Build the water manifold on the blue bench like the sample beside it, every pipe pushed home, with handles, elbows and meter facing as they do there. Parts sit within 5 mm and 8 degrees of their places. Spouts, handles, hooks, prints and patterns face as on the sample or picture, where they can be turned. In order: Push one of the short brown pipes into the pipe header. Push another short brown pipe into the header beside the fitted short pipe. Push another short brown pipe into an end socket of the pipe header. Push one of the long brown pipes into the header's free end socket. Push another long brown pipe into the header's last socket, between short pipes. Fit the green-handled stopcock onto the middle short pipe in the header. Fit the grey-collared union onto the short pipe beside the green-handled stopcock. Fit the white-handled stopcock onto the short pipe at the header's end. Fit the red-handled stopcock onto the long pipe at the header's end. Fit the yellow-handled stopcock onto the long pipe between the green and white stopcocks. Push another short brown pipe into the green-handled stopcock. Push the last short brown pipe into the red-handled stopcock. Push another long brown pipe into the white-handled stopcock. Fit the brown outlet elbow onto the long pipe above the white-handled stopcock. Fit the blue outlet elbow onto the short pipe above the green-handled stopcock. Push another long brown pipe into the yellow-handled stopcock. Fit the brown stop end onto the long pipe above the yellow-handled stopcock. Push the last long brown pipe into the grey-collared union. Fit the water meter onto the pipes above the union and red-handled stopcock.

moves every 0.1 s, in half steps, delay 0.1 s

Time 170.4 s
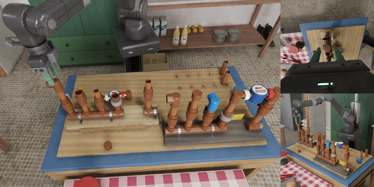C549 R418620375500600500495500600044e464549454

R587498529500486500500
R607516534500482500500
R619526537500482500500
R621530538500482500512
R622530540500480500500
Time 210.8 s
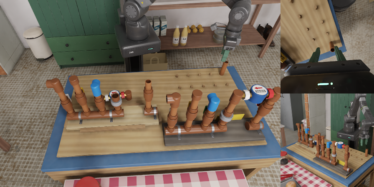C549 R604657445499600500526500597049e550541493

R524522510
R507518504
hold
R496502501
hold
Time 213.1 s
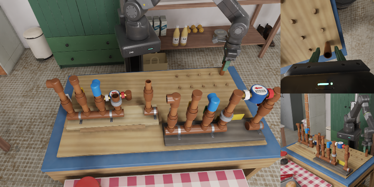C549 R610675448500600500522500598049e561551491

R498498501500500500460
hold
hold
R497498503500500500470
hold
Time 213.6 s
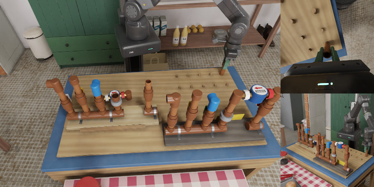C549 R610675448500600500521500598023e561551491

R498498501
hold
hold
hold
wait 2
R499484502
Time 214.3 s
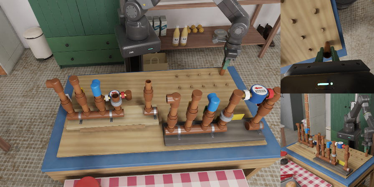C549 R610675448500600500521500598023e561551491

R494466502
R480452495500504500500
R461444488500510500500
R428446479500518500500
R398456469500524500500
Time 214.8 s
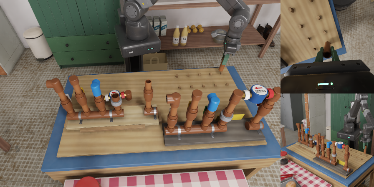C549 R604665446500600500526500596023e555545492

R381462463500528500500
R378466464500530500500
R378468464501530502500
R377468462499530502500
R376468460499530502500
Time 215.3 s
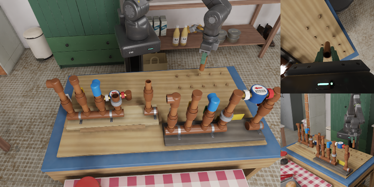C549 R572655436500600501552499586023e535533490

R376468460500530500500
R378468458500530500500
R379468455501530502500
R383468448499530502500
R386468441499530502500
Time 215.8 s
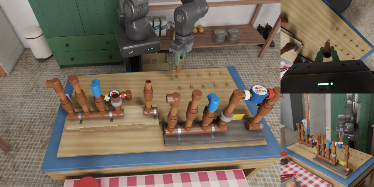C549 R539647424500600501574499567023e517527489

R389468438501530502500
R390468434500530500500
R392468429498532501500
R394468426499530502500
R396468426501530502500
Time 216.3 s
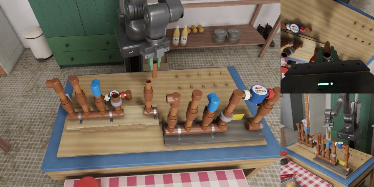C549 R509638406501600500590499543023e504527483

R398468425500530500500
R398470427498530501500
R401470430499528502500
R410474438501526502500
R423482447500524500500
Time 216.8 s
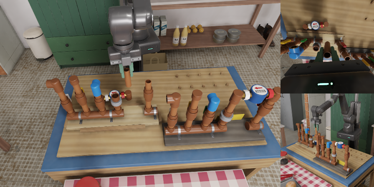C549 R483631387500600501598500519023e494532470

R443498460498518501500
R461512474498512501500
R480518489
R495518497
R503510503
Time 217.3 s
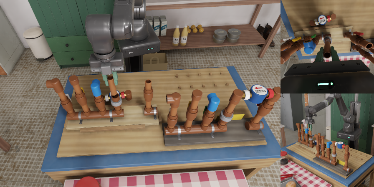C549 R469632377500600501600499504023e488538461

R503502503
hold
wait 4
R505498503
hold
R503498503
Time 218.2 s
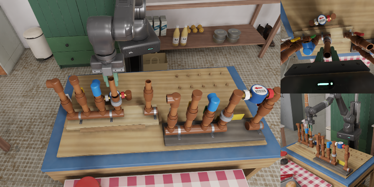C549 R469633377500600500600500505023e488539461

hold
hold
R501502502
R501506502
R501512504
R501514504
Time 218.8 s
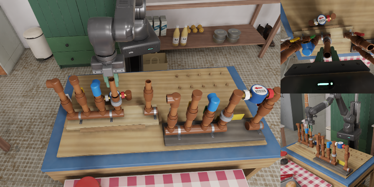C549 R470634377500600500600500505023e488539461

R501516502
R501518502
R503528503
R503536503
R503544503
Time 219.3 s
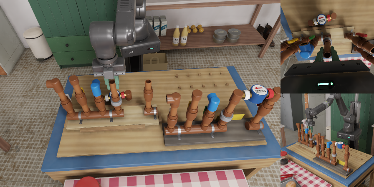C549 R470638377500600500600500505023e488540459

R502546501
R501542502
R501546502
hold
R502546501
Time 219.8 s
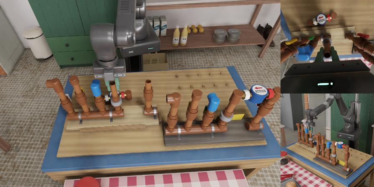C549 R470639378500600499600500505023e488541458

R502544501
R502542501
hold
R502540501
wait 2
R502522501502500499510
R502508501502500499514
R501504502
hold
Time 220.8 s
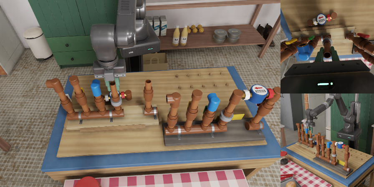C549 R470640377500600500600500505033e489540459

hold
R501494504
R501484504
R501468502
R501448502
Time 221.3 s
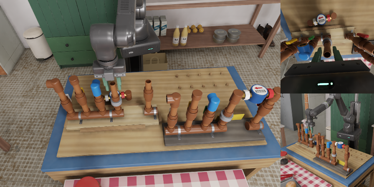C549 R470638378500600500600500505037e488540459

R501434504500504500500
R500444515500514500500
R494460524500524500540
R489484541500542500500
R486504554500556500500
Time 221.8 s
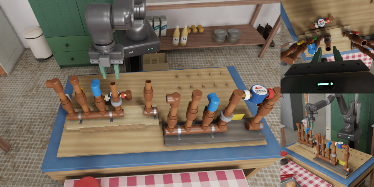C549 R469625381500600500600500491037e488536465

R486520562500564500500
R484530563500566500500
R485540558500562500500
R488548551500554500500
R491556542500546500500
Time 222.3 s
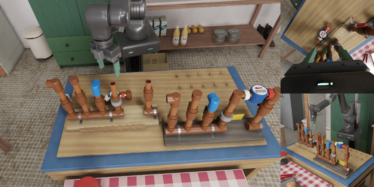C549 R465633397500600500578500437077e487530475

R491566536500536500500
R494578524500524500500
R496586516500514500500
R498592509500506500500
R501592504
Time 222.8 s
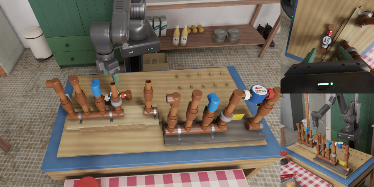C549 R463654403500600500559500419077e485532470

R502578501
R501560504
R501538504
R501522502
R501510502
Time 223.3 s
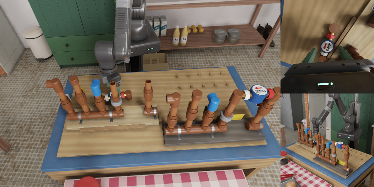C549 R463671404500600500559500419077e484540459

R501502502
hold
hold
hold
R501512502
R499530502
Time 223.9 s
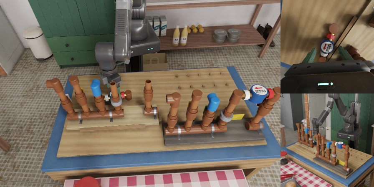C549 R463672403500600500559500419077e484541458

R499546502
R501552502
R501540502
R501520502
R501506504
